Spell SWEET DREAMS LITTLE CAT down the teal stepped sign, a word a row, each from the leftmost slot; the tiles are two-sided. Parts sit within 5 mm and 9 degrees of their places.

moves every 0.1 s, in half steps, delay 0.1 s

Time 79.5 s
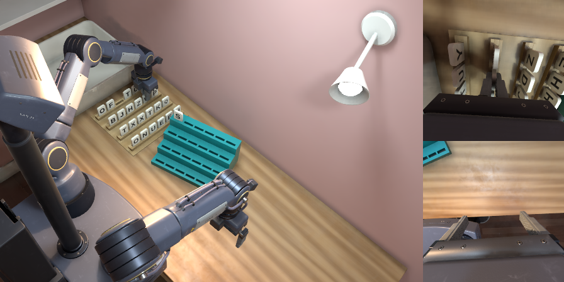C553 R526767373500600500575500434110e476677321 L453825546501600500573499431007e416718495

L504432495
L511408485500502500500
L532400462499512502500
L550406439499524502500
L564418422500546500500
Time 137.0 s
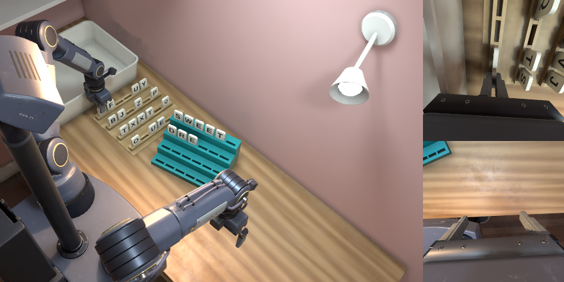C553 R526767373500600500575500434110e476677321 L410824526500600500573500431006e388701487

L501464496
L508438488
L521422475
L549426455500492500500
L575436432500480500500e518456451
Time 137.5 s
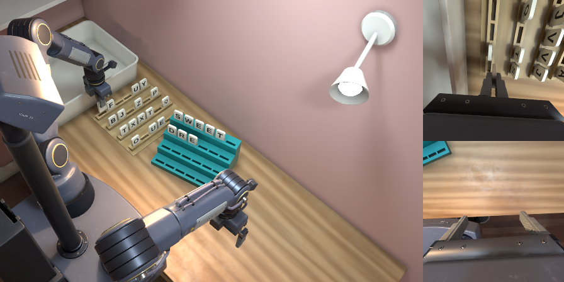C553 R526767373500600500575500434110e476677321 L415809521501600500574500433006e388691478

L592448421499462502500
L596452420500446500500
L602456422498434499500
L603460425498426499500
L603462431498426499500
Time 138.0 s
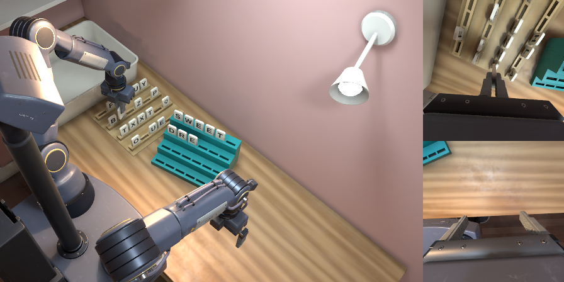C553 R526767373500600500575500434110e476677321 L440798502500600500597500474006e398683467

L606464434501424498500
L609468439501424498500
L613470441500422500500
L613474447500424500500
L616476448501422498500
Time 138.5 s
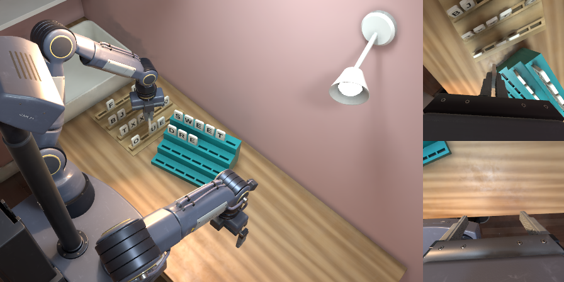C553 R526767373500600500575500434110e476677321 L469790487499600500592501540006e415682460

L619480453501422498500
L620482456501424498500
L625486459501434498500e589530473
L621490465501448498500
L608502473499468497500
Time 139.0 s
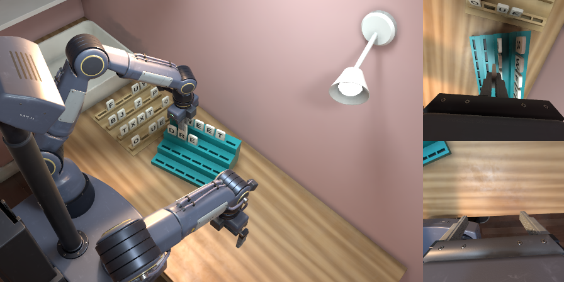C553 R526767373500600500575500434110e476677321 L500786476499600501553500585006e437688452

L585518480501484498500
L550546489
L520568496
L504564501
L497542501
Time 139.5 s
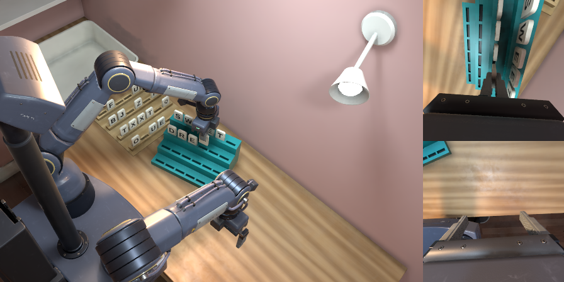C553 R526767373500600500575500434110e476677321 L513798474500600501546500589006e450698451

L496518501
L496506499
hold
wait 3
L496498501
L495498503
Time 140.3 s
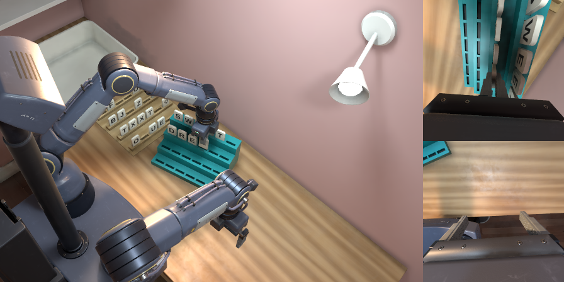C553 R526767373500600500575500434110e476677321 L513800474500600501547499588006e451698451

hold
hold
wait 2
L498502499498500499500
L498506499
L498510499
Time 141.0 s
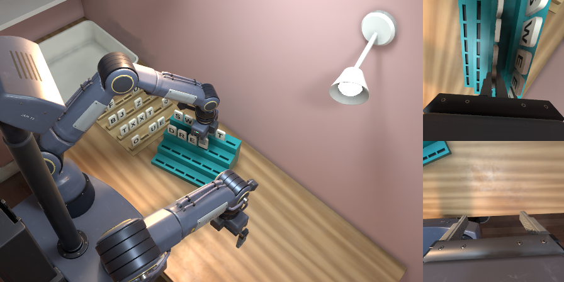C553 R526767372500600500575500434110e476677321 L513801474500600500547500588006e451699452

L498510499
L496512499
L496512501
L498512499
L497508501
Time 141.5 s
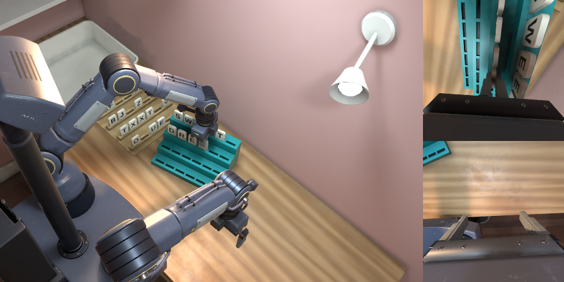C553 R526767373500600500575500434110e476677321 L513804474500600500547500588006e452700453

L498506499
L497502501500500500514
L498500499
hold
hold
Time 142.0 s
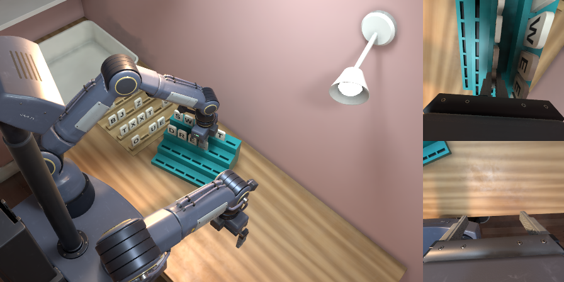C553 R526767373500600500575500434110e476677321 L513805474500600500547500588020e453701453

hold
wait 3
L497482501
L496460501
L495430503
L491414509
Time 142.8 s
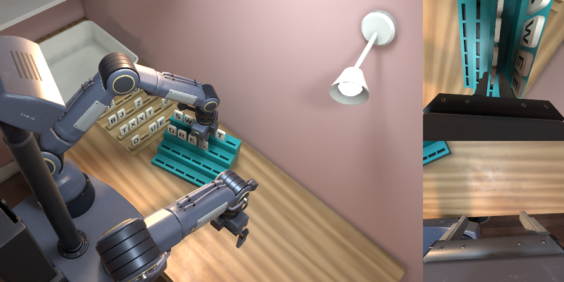C553 R526767373500600500575500434110e476677321 L512798474500600500547500588020e450698452

L476418534500506500500
L456444563500516500500
L440470592500538500500
L432486604500562500500
L428498609500580500500
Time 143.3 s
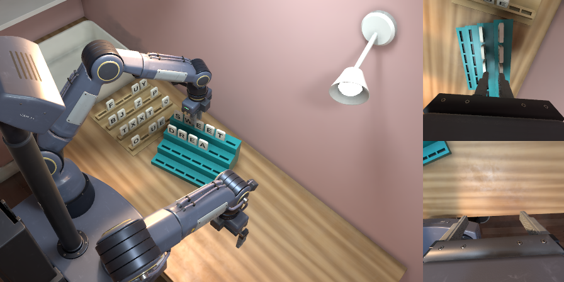C553 R526767373500600500575500434110e476677321 L502785491500600500567500574020e438692459

L427506606500588500500
L430516603500590500500e451522570
L432522602502590501500e454530569
L432532604502590501500e459536566
L434540598500586500500
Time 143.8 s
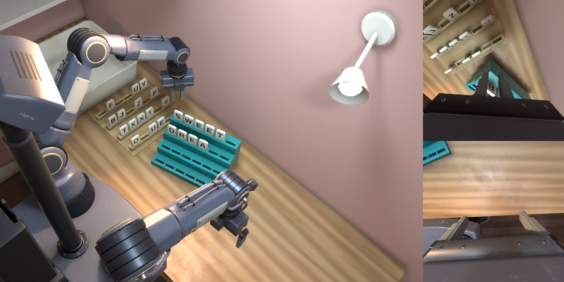C553 R526767373500600500575500434110e476677321 L484790518500600500600500505020e426698477

L433548600500588500500
L436554597500584500500
L437560595502576501500
L437568593502564501500
L442570584501546498500
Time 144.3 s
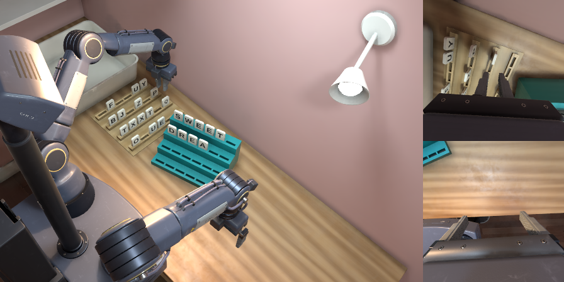C553 R526767373500600500575500434110e476677321 L468805543500600500580500440020e418713492

L454564569501524498500
L470548545502510501500
L484534524
L493516508
L497504501
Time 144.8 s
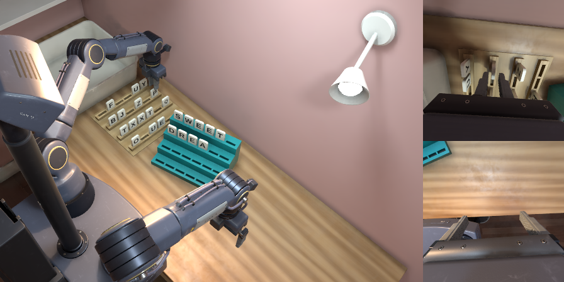C553 R526767373500600500575500434110e476677321 L460816554500600500572500431020e417725498

hold
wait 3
L501498496
hold
hold
hold
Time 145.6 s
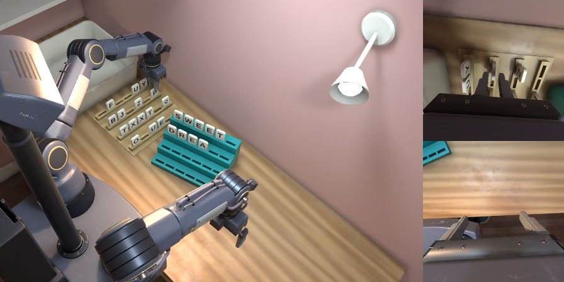C553 R526767373500600500575500434110e476677321 L461816554500600500572500431020e417724498

L498512499
L499526497
L499536497
L498534499501500498500
L498528499
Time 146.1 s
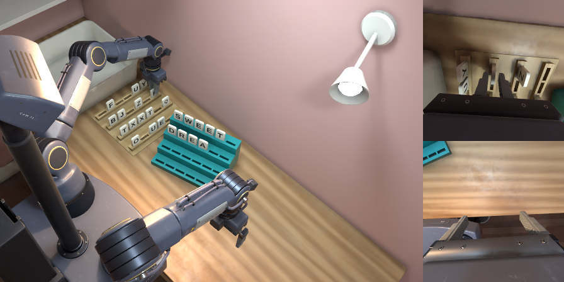C553 R526767373500600500575500434110e476677321 L461823554500600500572500431020e418728499

L499518497500500500479
L500508500500500500500
hold
hold
hold
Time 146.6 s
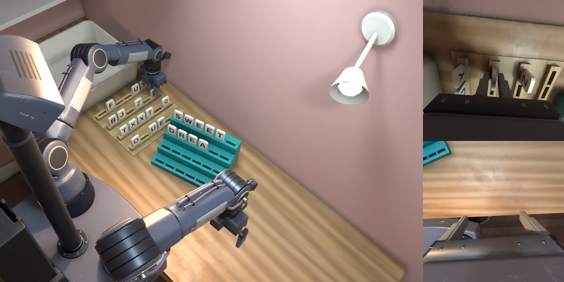C553 R526767373500600500575500434110e476677321 L461826554500600500572500431007e418730499

L499498497
L499496497
L499482497
L501462496
L509434491
L523412480500498500500
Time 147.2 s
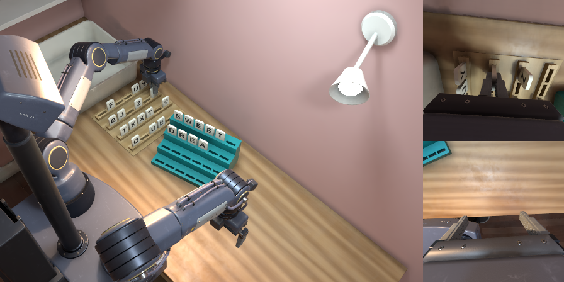C553 R526767373500600500575500434110e476677321 L461821554500600500572500431007e418725498

L549408460500490500500
L570416441500480500500
L583424429500462500500
L583430422498446499500
L580436419498434499500e540464456
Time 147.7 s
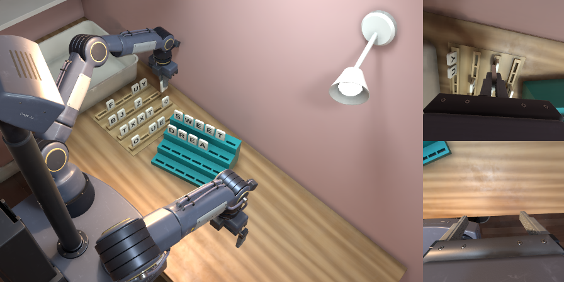C553 R526767373500600500575500434110e476677321 L477799541500600501585500447007e425712488

L579440415500428500500e540468454
L576446410500424500500e544468449
L575452407498422499500e545470447
L570458405498420499500
L570462399500418500500
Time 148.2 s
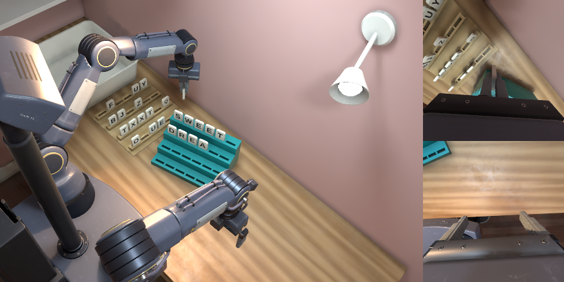C553 R526767373500600500575500434110e476677321 L497786519500600500600500509007e436703475

L565470393500418500500
L561478392500420500500
L559486387498418499500
L553492385500422500500
L547500385500438500500
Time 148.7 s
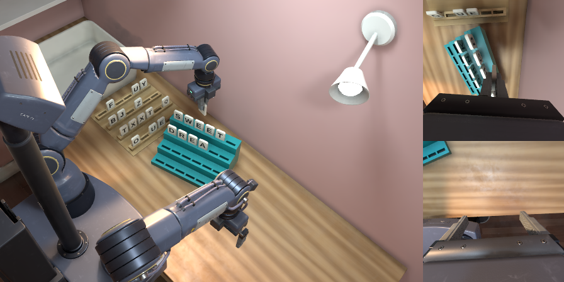C553 R526767373500600500575500434110e476677321 L514780492500600500569500572007e446698458

L542510386500456500500
L532532411499476497500
L520556441
L507578473
L499584489500500500500
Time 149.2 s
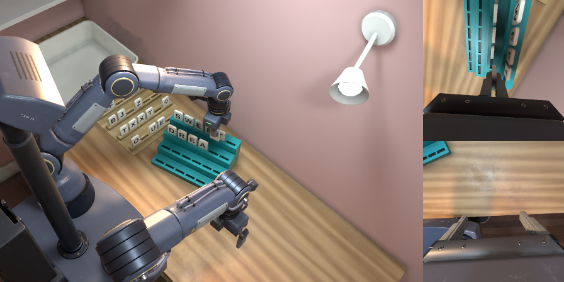C553 R526767372500600500575500434110e476677321 L523788469500600500547500588007e454700449

L496568499
L497544501e511520510
L497520501e505510510
hold
hold
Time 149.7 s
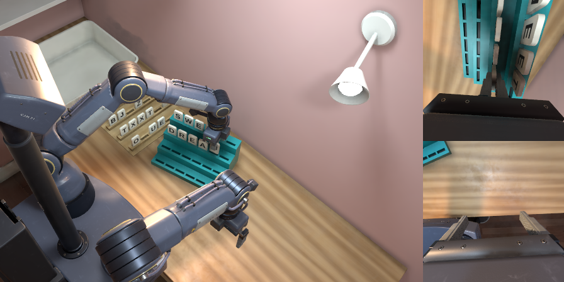C553 R526767373500600500575500434110e476677321 L523801469500600500547500588007e457704450

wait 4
L496498501
hold
hold
L497498501
hold
L497502501
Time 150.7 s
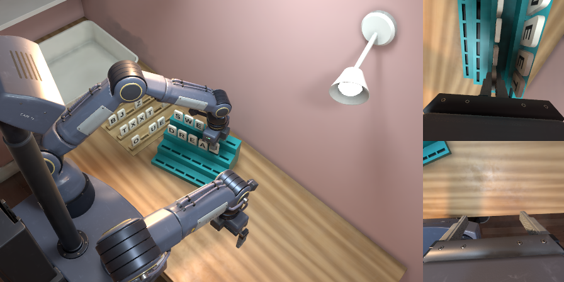C553 R526767372500600500575500434110e476677321 L522801469500600500547500588007e457704450

L497506501
L496510499
L496510499
L496510499
L497510501
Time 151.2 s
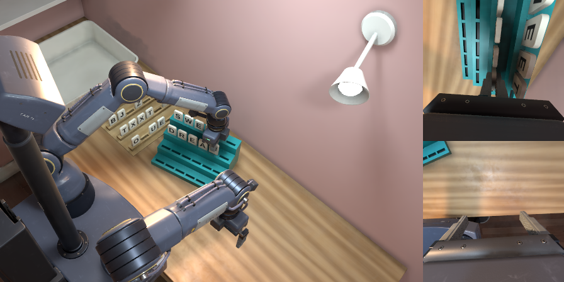C553 R526767372500600500575500434110e476677321 L522804469500600500547500588007e457705450

L498512499
L498510499
L498508499
L497504501500500500514
hold
